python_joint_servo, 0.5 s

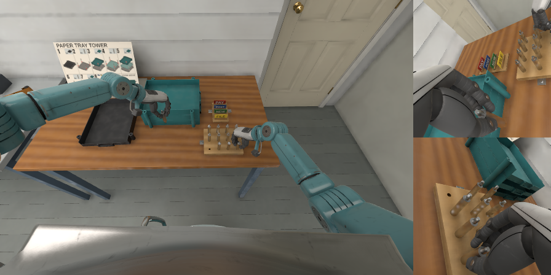R joints 27 13 -27 66 42 -51 -35, 509 -135 60, 0 0 -100, 71 71 0, 13, tips 15 33 125, 24 60 126, 6 60 126. L joints 71 41 -89 75 86 -36 -14, 563 198 201, 0 0 -100, -71 70 0, 8, tips 16 -34 124, 24 -57 125, 7 -58 125. Torso joints 434. Base. Camera 103 2 718, 56 2 -83, 3 -100 0
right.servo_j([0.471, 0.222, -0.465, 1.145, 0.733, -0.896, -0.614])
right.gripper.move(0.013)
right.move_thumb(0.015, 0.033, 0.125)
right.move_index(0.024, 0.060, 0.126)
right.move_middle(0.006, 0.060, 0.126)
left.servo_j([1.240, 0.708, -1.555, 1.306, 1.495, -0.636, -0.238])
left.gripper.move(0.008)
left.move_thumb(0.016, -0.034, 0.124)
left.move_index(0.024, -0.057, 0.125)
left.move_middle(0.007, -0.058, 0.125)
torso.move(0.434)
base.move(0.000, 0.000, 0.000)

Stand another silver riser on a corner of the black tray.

right.servo_j([0.471, 0.224, -0.465, 1.155, 0.730, -0.903, -0.607])
right.gripper.move(0.000)
right.move_thumb(0.015, 0.039, 0.124)
right.move_index(0.024, 0.055, 0.125)
right.move_middle(0.006, 0.055, 0.125)
left.gripper.move(0.000)
left.move_thumb(0.016, -0.038, 0.123)
left.move_index(0.024, -0.055, 0.125)
left.move_middle(0.007, -0.055, 0.124)
